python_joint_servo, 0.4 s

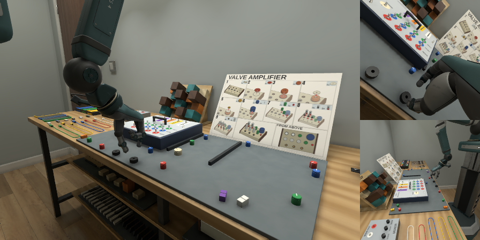R joints 27 65 137 -62 0, 374 -143 65, 4 -2 -100, 89 -46 4, 17, tips 15 24 124, 15 70 125, 6 43 74. Torso joints 818. Base. Camera -104 -406 266, 94 23 -23, 24 -97 -1
arm.servo_j([0.472, 1.138, 2.396, -1.078, 0.002])
arm.gripper.move(0.017)
arm.move_thumb(0.015, 0.024, 0.124)
arm.move_index(0.015, 0.070, 0.125)
arm.move_middle(0.006, 0.043, 0.074)
torso.move(0.818)
base.move(0.000, 0.000, 0.000)

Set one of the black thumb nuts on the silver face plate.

arm.servo_j([0.477, 1.238, 2.318, -1.100, -0.005])
arm.gripper.move(0.018)
arm.move_index(0.015, 0.070, 0.126)
